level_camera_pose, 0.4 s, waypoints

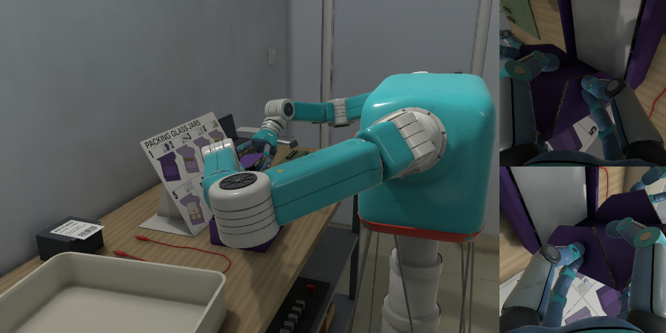R -5 418 1199, -40 66 -63, -82 -56 -6, 72, tips 0 -7 123, 39 0 123, 0 79 121, -9 0 124. L -42 425 1055, 13 67 74, 46 62 -64, 72, tips 0 8 124, 40 0 123, 0 -78 121, -8 0 123. Base. Camera 584, -1 32 95, 100 3 0
R499604550460566437418444494072t500500500i500500500m500500500r500500500 L489606514513567574546562436072t500500500i500500500m500500500r500500500 B500500500

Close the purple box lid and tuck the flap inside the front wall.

R506613547454567441435430471071r508500497 L495613511508566574520572434071t500499500r504500499
